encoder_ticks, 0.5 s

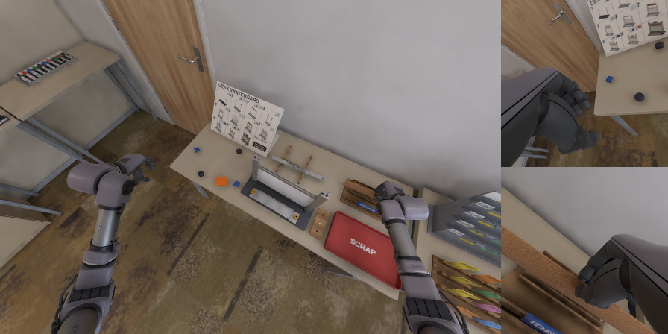R joints 0 40 77 22 -41 28, 474 -608 110, 8 -5 -100, 89 -45 9, 0, tips 15 40 124, 21 53 126, 5 53 124, -12 42 56, -28 39 51. L joints 8 35 117 30 -84 15, 501 400 286, 1 0 -100, -100 0 -1, 33, tips 15 -22 124, 23 -71 126, 5 -71 126, -11 -40 66, -27 -38 59. Torso joints 532. Base. Head 0 63. Camera 223 0 885, 45 0 -89, 0 -100 0
2047,2502,2926,2293,1581,2369,0,15,40,124,21,53,126,5,53,124,-12,42,56,-28,39,51,2139,2443,3379,2387,1096,2219,33,15,-22,124,23,-71,126,5,-71,126,-11,-40,66,-27,-38,59,532,0,0,2048,2048,2765

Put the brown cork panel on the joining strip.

1996,2515,3189,2218,1374,2508,0,18,66,111,20,36,119,5,42,117,-11,41,56,-27,40,51,2139,2443,3379,2387,1096,2218,34,15,-22,124,23,-70,126,5,-71,126,-12,-41,66,-27,-38,59,532,0,0,2048,2047,2765
